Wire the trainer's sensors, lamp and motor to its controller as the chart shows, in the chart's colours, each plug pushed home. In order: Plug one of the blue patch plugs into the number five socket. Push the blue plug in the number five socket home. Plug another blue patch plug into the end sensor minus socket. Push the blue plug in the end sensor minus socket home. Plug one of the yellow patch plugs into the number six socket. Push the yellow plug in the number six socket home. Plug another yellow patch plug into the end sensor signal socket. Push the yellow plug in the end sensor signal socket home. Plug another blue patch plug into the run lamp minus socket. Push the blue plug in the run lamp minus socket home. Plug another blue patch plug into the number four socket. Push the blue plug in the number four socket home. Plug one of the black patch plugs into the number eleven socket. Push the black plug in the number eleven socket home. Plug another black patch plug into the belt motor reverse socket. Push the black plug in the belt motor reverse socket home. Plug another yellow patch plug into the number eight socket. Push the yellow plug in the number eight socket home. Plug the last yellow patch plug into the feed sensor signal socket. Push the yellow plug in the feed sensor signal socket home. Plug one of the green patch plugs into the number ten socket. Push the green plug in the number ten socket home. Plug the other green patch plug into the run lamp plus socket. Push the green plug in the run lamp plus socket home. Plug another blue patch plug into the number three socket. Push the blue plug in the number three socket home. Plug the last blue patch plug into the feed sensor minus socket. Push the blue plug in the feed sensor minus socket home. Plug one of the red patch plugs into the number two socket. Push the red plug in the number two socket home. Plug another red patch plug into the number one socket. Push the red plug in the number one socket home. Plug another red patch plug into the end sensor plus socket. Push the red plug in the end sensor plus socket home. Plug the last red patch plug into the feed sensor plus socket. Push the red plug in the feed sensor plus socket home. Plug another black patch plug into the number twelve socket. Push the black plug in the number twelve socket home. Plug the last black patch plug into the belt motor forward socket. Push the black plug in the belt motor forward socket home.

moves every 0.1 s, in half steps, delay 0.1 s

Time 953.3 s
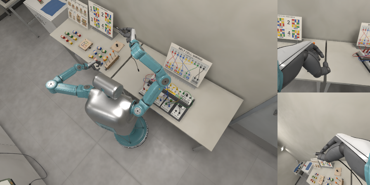C565 R450701452415509551552501586001t516535625i516557627m507545565e516756385 L365830465568571480472500404009t518470606i518436608m506457574e283784395

B473443513
B472440513
B472438514
B471436515
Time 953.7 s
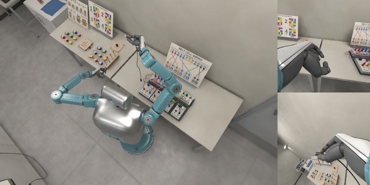C565 R467701431412509548548501588001t516535625i516557627m507545565e539756365 L382830440569571484477500403009t518470606i518436608m506457574e305784363

B470435515
B470435515
B470435515
B470435515
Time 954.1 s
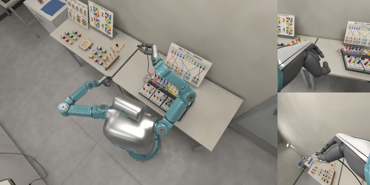C565 R485701411410509543544501590001t516535625i516557627m507545565e560756349 L400830416570571487481500402009t518470606i518436608m506457574e327784335

B470436514
B471438514
B472440514
B474443514
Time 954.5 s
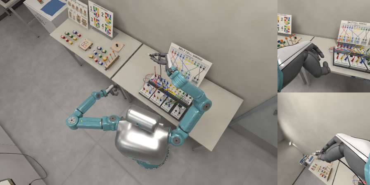C565 R504701392409509539540501592001t516535625i516557627m507545565e581756334 L419830394570571490486500401009t518470606i518436608m506457574e349784310

B475446513
B476449511
B478452510
B480457510
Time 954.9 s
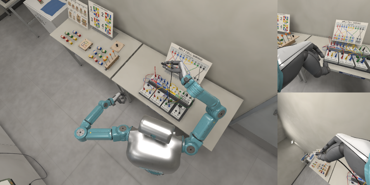C565 R519701379407509536536501593001t516535625i516557627m507545565e595756325 L434830377570571492489500401009t518470606i518436608m506457574e364784294

B482461509
B484466508
B486471507
B489477506
